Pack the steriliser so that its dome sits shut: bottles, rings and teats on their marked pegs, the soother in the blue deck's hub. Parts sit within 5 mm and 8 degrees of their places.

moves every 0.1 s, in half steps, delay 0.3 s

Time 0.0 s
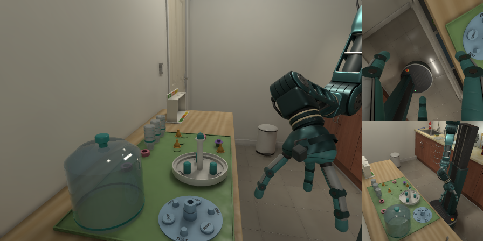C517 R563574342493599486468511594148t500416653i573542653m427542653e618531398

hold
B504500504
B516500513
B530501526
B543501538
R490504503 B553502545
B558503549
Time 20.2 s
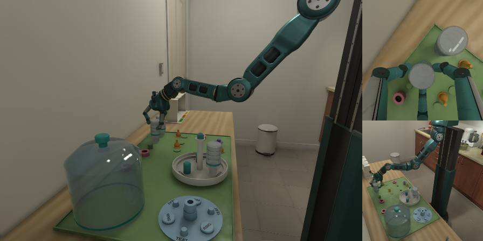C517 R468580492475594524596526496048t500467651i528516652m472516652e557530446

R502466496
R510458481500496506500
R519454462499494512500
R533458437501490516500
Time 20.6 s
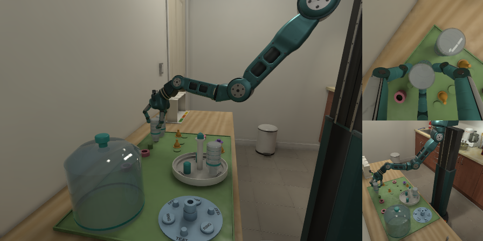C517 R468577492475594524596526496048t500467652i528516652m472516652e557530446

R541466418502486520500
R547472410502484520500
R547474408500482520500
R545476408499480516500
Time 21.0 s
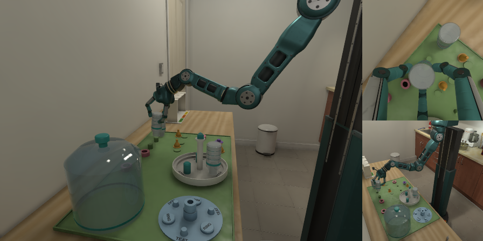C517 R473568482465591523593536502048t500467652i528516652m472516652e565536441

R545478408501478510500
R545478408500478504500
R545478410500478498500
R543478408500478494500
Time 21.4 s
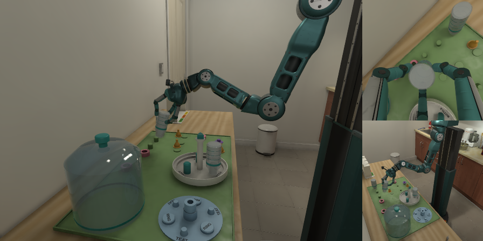C517 R483562462450585518586548515048t500467652i528516652m472516652e582545431

R542480406499478488500
R542486406499480484500
R543492408500484480500
R543504408502486478500
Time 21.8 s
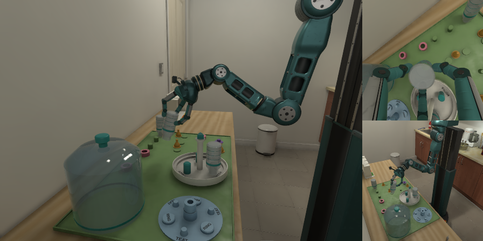C517 R492557441449585510584546530048t500467652i528516652m472516652e592547425

R539520412502488480500
R529536433504490482500
R517546460505494486500
R508540481503496492500
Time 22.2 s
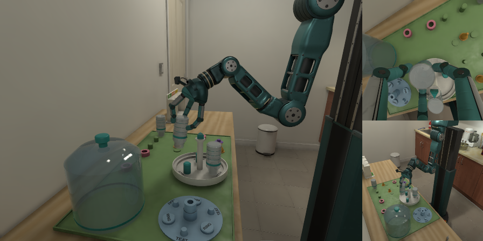C517 R503557419462593506585532541048t500467652i528516652m472516652e594547422

R503524494502498496500
R500510500
hold
hold
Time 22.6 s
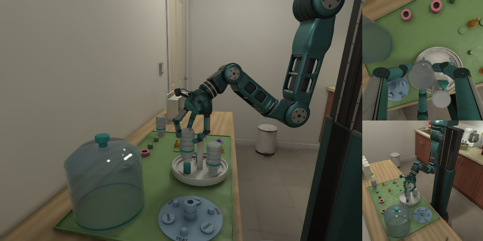C517 R505565413469595508586525545048t500467652i528516652m472516652e595547421

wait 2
R500512502498500500500
R500526502496500500500
R502534502
R502536500
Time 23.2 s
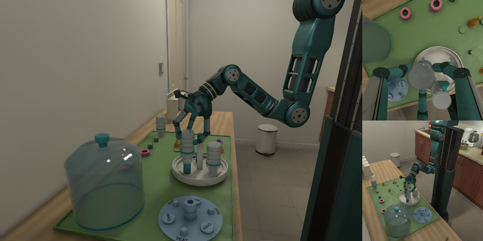C517 R505566413469595508586524545048t500467652i528516652m472516652e596547421

R500534500
R500526500
R500516500
R500510500
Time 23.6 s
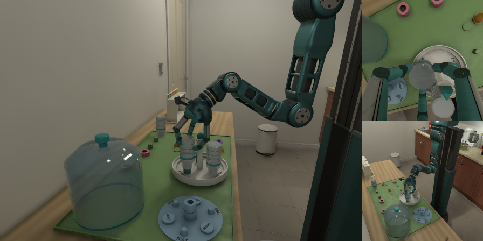C517 R506572413469595506586525544048t500467652i528516652m472516652e599548422

hold
hold
hold
R500500500t500503499i495497499m505497498
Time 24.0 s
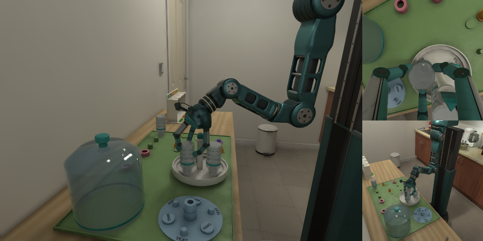C517 R505577413469595506586525544048t500467652i528516652m472516652e601548422

R500502500t500500499i499500500m501500500
Rt500499500i501500500m499500500
Rt500499500i501501500m499501500
Rt500498500i502501500m498501500
Rt500497500i502501500m497501500
Rt500494500i505503500m494503500
Ri505503500
hold
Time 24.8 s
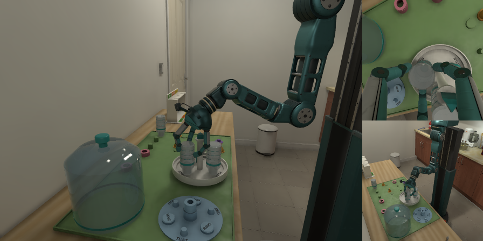C517 R506577413469595506586525544052t500465652i529517652m471517652e601548422

R500496500m498501500
R500482500t500499500i501501500
R500466500t500499500
R498446502498500504500t500500501
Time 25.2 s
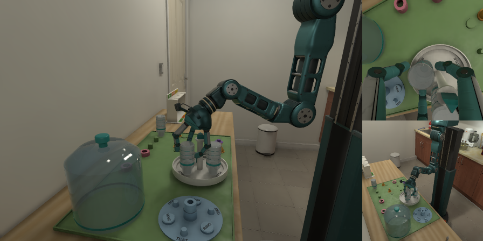C517 R506577413469595506586525544064t500459652i535520652m465520652e601548422

R499430506497502508500t500498500i502501500m498501500
R494422525497502512500t500498500
R488420545497504514500t500498500
R482434568499506516500
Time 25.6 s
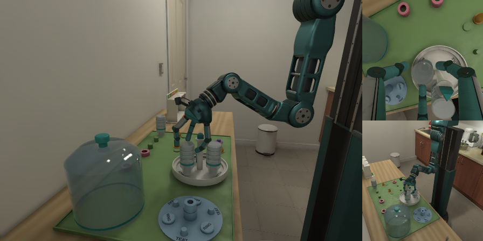C517 R505570413468595506586526544065t500459652i535520652m465520652e599548422

R475456586501508516500
R472478595503510514500
R472492597505510514500
R472502599505510512500
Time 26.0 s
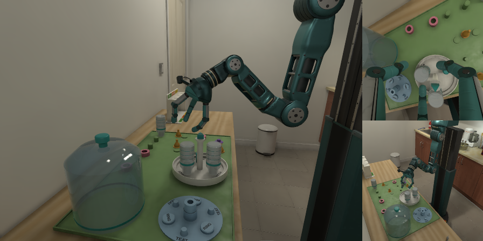C517 R503553423458591505584536541069t500457652i537521652m463521652e594547423

R472508599507512507500
R470512597506514505500
R470516597506514503500
R470518597506514501500
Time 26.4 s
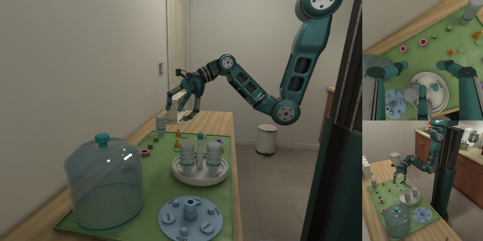C517 R497551444450586510582544536069t500456652i537521652m463521652e591547426

R472518597506514500500
R472518595506512500500
R472516595506512500500
R472516597506512500500
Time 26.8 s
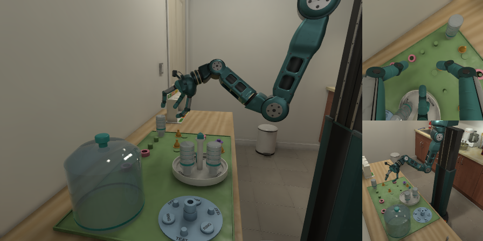C517 R490554466449584519585544530069t500456652i537521652m463521652e585545432

R472516597506510500500
R470518597504508502500
R472516593502508502500
R476514578502506502500
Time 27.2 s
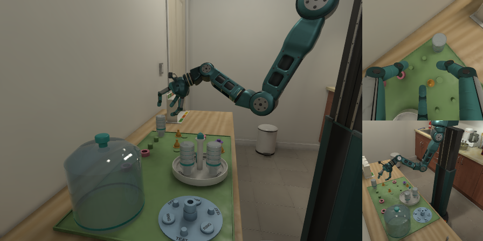C517 R483558490452583528588542523069t500456652i537521652m463521652e575540443

R481510562502504504500
R489506541
R494502523
R499502510
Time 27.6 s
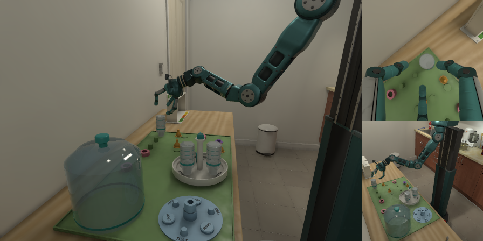C517 R478561507453583531588543520069t500456652i537521652m463521652e570536451

hold
hold
hold
hold
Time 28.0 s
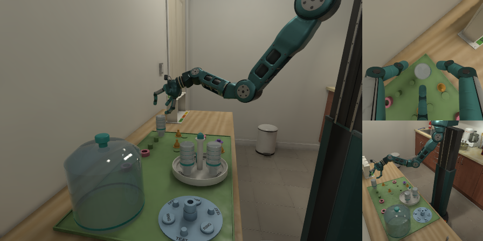C517 R477562514452582532588544519069t500456652i537521652m463521652e568533455

R494510499496500496500
R488520499493500491500
R484526499489500483500
R484530499486500477500
R486538499484500477500
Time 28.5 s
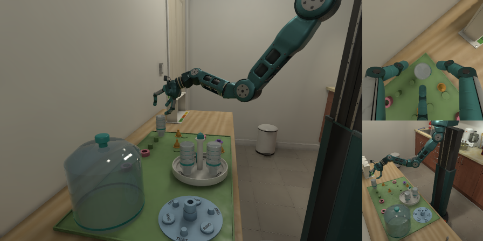C517 R476565514455584530589541518069t500456652i537521652m463521652e566532456

R488546499486500479500t500502500i498499500m502499500
R494544499493502487500t500504500i496498500m504498500
R500536498t500504500
R502526500500500500500t500505500i496498500m504498500
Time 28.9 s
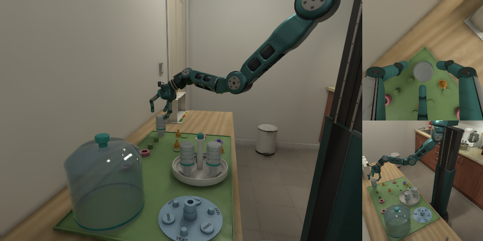C517 R473572513468592521594530514069t500457652i537521652m463521652e559525460

R502514500t500504500i496498500m504498500
R500506500t500504500i496498500m504498500
R500502500t500504500i496498500m504498500
Rt500504500i496498500m504498500
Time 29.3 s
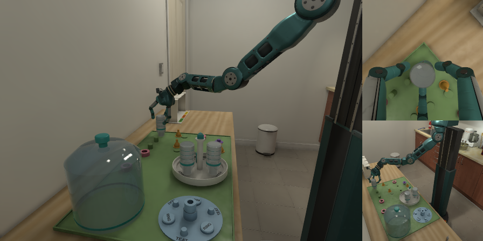C517 R473579513472594519596526513058t500462652i532519652m468519652e556521462

Rt500504500i497498500m504498500
Rt500501500i501500500m499500500
Rt500503499i496498499m504498499
Rt500506498i492495497m508495497
Rt500508497i488493496m512493496
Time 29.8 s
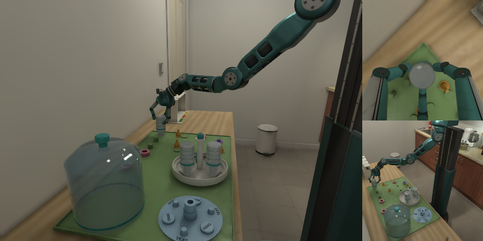C517 R473580513472594519596526513050t500466652i529517652m471517652e556522462

hold
Ri490494497
hold
R500498500
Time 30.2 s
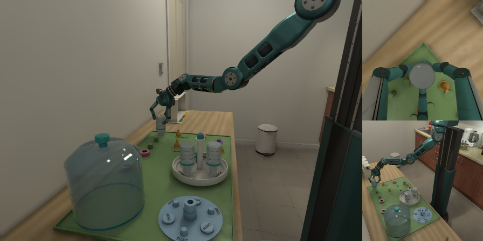C517 R473580513472594519596526513048t500468652i528516652m472516652e556522462

R500484500
R500466498
R507450487502498504500
R518442472507496509500
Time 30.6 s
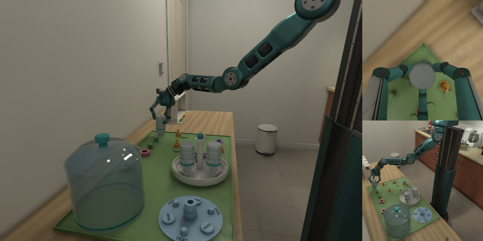C517 R473578513472594519596526513048t500468651i528516652m472516652e556522462

R532452447509494513500
R546466422511492515500
R553478409511490515500
R552486407509488515500
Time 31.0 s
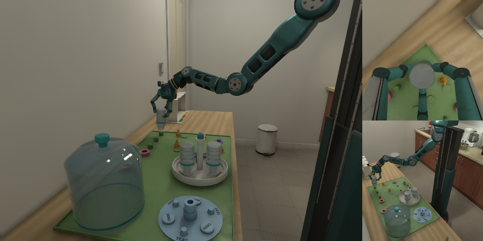C517 R475568509467592522594530516047t500468651i528516652m472516652e560527458

R553494409507486511500
R553496409507486507500
R551498409504484502500
R551500407500484498500
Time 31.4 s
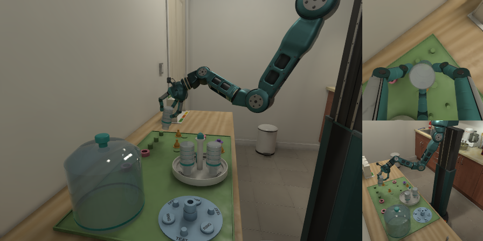C517 R486564490455585526588539526047t500468651i528516652m472516652e575540443

R550498407497484492500
R551498409495484488500
R551500411491484487500
R551502411489484483500
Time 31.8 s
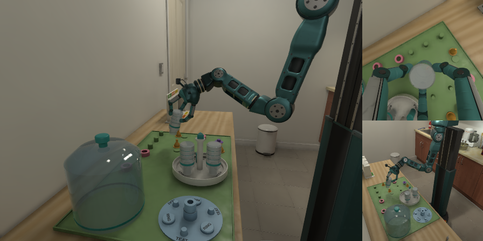C517 R497563470451584522584539537047t500468651i528516652m472516652e590546431

R549502412490486481500
R547504414493488483500
R542506424493492485500
R533506439495494488500
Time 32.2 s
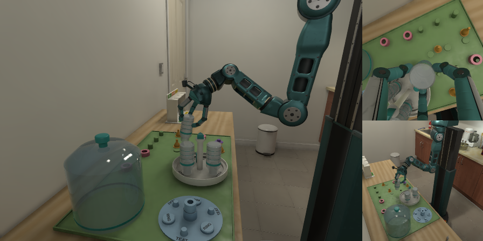C517 R509563450459590512584532545047t500468651i528516652m472516652e598548424

R521508462497496492500
R510510481500498494500
hold
R500502498
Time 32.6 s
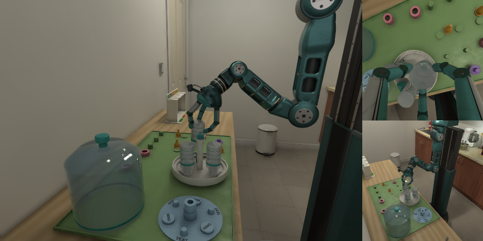C517 R517564434468594507584525548047t500468651i528516652m472516652e604548421

R500500500498500500500
hold
hold
R498514500
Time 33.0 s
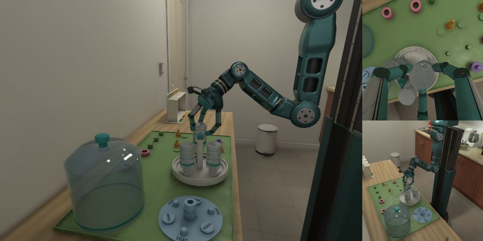C517 R518565433469595506584524549047t500468651i528516652m472516652e605548421

R498528498498500500500
R498534498
R500534500
R500532500
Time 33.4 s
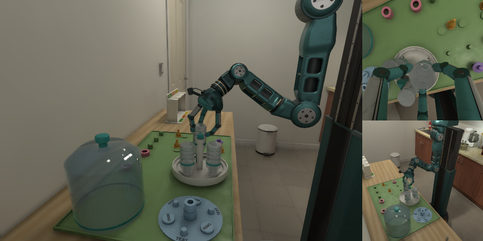C517 R518567433469595506584524548047t500468651i528516652m472516652e606548421

R500526500
R500516500
R500510500
hold
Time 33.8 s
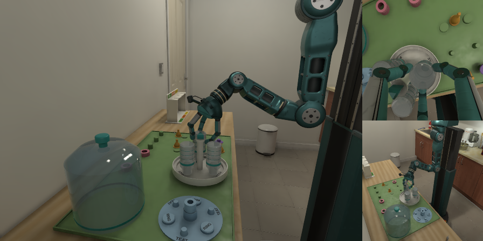C517 R518575433469595505584525548047t500468651i528516652m472516652e609547420

Ri489494496m511495496
Ri489494496m511495496
Ri489494496m511495496
Rt500505499i492496497m508496497
R500502500t500502499i497499499m503499499
Rt500499500i501500500m499500500
Rt500499500i501501500m499501500
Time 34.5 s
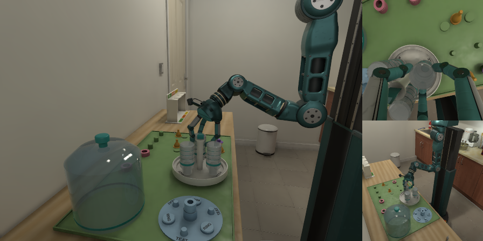C517 R518576433469595505584525548048t500468652i528516652m472516652e610547420

Rt500498500i502501500m498501500
Rt500498500i502501500m498501500
Rt500494500i505503500m495503500
Ri505503500m495503500
hold
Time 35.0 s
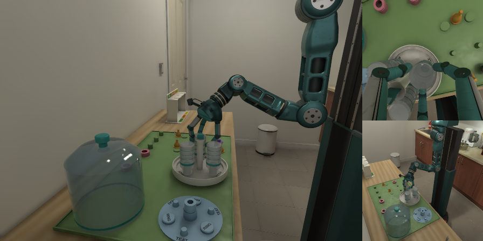C517 R518577433469595505584525548052t500466652i529517652m471517652e610547420

R500496500t500498500
R500482500i501501500m499501500
R500464500500498500500t500499501
R500442498500492504500
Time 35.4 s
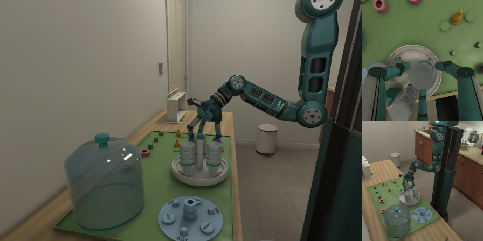C517 R518577433469595505584525548063t500460652i534520652m466520652e610547420

R499428492503484508500t500502500i498499500m502499500
R498424478505476512500t500505500i493496500m504498500
R495430460505470514500t500505500i495497500
R493450444505466514500t500505500m504498500
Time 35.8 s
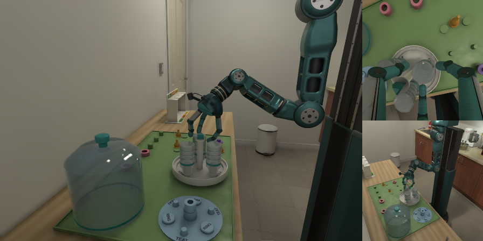C517 R518569432468595504582526550065t500459652i535520652m465520652e607548420

R493472436505466514500t500505500i497498500m504498500
R493490434507466511500t500504500m504498500
R491502437507464509500t500501500i499500500m501499500
R491510441509464509500t500504499i495497499m506497499
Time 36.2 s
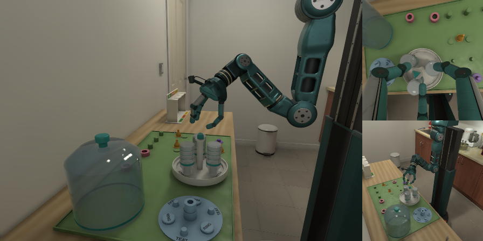C517 R516554423457590500564531570054t500465652i530517652m469518652e603548422

R492512447509464507500t500501500i500500501m501500500
R492514449508464505500t500504499i496498499m504497499
R492516449510464505500t500499501i501501501m499501501
R494518450510464505500
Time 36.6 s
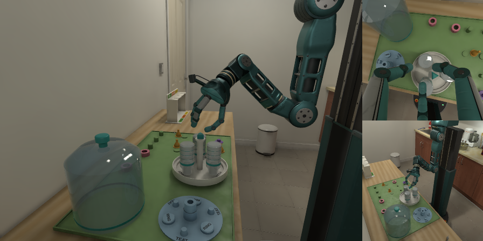C517 R514554410452587494544530585048t500468652i528516652m472516652e603548422

R494518452510466503500
R492520451510466503500
R492522449510464503500
R492522449508462501500
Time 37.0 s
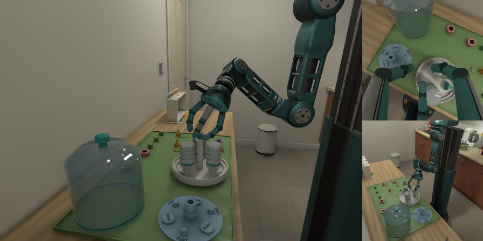C517 R512558398451586487515523596046t500469653i527515652m473515652e598548422

R492524447506462500500
R491528445504464500500
R489530441502464500500
R489536437498462500500
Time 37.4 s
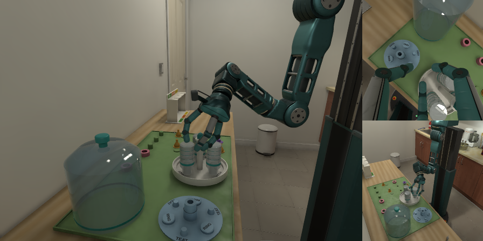C517 R511563386454587480488515598046t500469653i527516653m473516653e592547421

R491542435496464498500
R491548443496468498500
R492548454496474500500
R496536472496482500500
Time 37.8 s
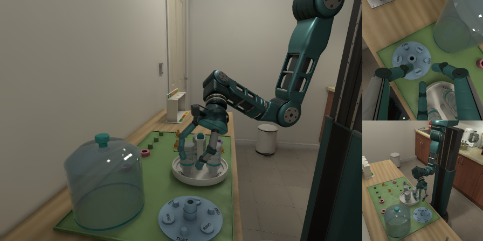C517 R509569374460587471464514592046t500469653i527516653m473516653e586546419

R497522490496490500500
R500510500
hold
hold
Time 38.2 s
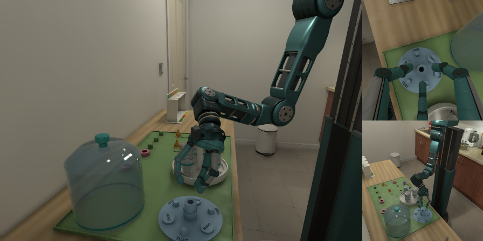C517 R507580363468586461446517582046t500469653i527516653m473516653e579544416

hold
hold
R496500498504500498500
R494500497509500493500
R493510493517500487500
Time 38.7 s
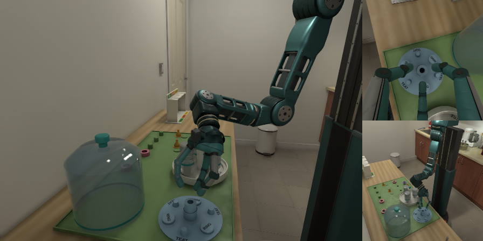C517 R507580363468586460445518582046t500469653i527516653m473516653e579544416

R493524493523500482500
R493530493524500480500
R496532494525500482500t500504500i497498500m503498500
R498534498517500487500t500506500i495497500m505497500
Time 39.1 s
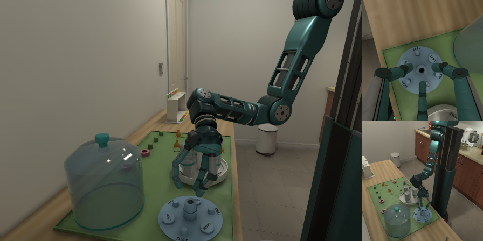C517 R506581363473590466446515583046t500469653i527516653m473516653e575543414

R500532500507500493500t500506500
R500524500t500506500i495497500m505497500
R500514500t500506500i495497500m505497500
Rt500506500i495497500m505497500
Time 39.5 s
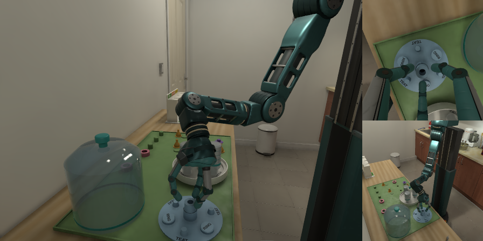C517 R506589362485597481447508585041t500472653i525514653m475514653e567539410

R500502500t500503500i495497500m505497500
Rt500504498i495497498m505497498
Rt500510495i488493494m512493494
R500498500t500516492i482489489m518490489
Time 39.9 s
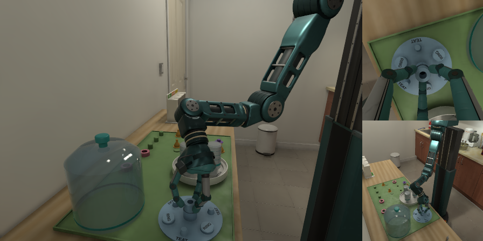C517 R506592362486597482448508585029t500478653i520512653m480512653e567539409

R500484500500504500500t500516492i481489489m519489489
R500464500500508498500
R500442502502518496500
R500424506502528496500t500515493
R503422512501534494500
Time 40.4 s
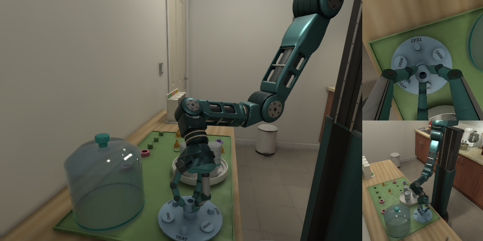C517 R506591362486597483449508585026t500480652i518511652m481511653e567539409

R505428516501536494500
R504434520500536494500
R504442522500536494500
R504450526501536494500
